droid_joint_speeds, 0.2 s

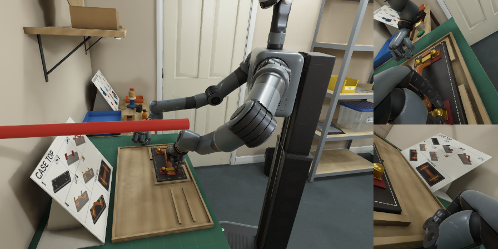R joints 40 10 -16 45 83 -56 -82, 651 -22 831, 13 40 -91, 29 86 42, 0, tips 36 59 82, 22 23 102, 6 44 75, -13 40 67. L joints 24 79 -75 126 21 -21 35, 401 167 865, 2 -3 -100, -64 77 -4, 2, tips 16 -34 123, 25 -59 124, 6 -45 63, -14 -43 57. Torso joints 756. Base. Camera 216 1037 1440, 16 -91 -38, -98 -19 5

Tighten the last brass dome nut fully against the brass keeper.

[0.01, 0.00, 0.00, -0.01, 0.00, 0.00, -0.01, 0.96, 0.000, 0.000, 0.000, 0.000, 0.000, 0.000, 0.000, 0.000, 0.000, 0.000, 0.000, 0.000, -0.12, -0.03, 0.12, 0.00, -0.11, -0.08, 0.19, 1.00, 0.000, 0.000, 0.000, 0.000, 0.000, 0.000, 0.000, 0.000, 0.000, 0.000, 0.000, 0.000, 0.000, 0.000, 0.000, 0.00]
